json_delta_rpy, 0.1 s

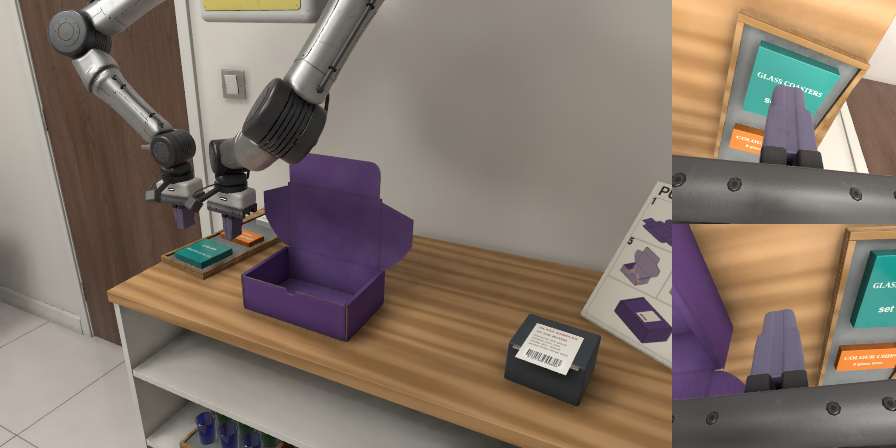R -88 103 129, -1 5 -100, -24 97 5, 0. L -121 236 129, 1 -5 -100, -24 97 -5, 0. Base. Camera -725 -759 581, 69 61 -38, 66 -75 -1

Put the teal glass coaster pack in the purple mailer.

{"base": {"forward": -5.4, "left": 19.8, "turn_left": -2.4}}
